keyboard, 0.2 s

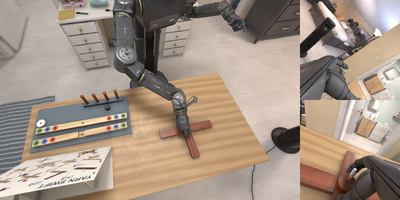R 206 721 232, 32 95 2, 2 1 -100, 52, tips 13 7 105, 20 71 105, 5 71 106, -9 33 54, -18 33 49. L 517 499 765, -36 -3 -93, -91 -19 36, 61, tips 13 11 103, 13 -89 104, 5 -37 62, -8 -34 56, -18 -33 50. Base. Camera 767, 1 88 48, 100 -1 0

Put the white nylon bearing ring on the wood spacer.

R> a15 r24 e2 L> x1
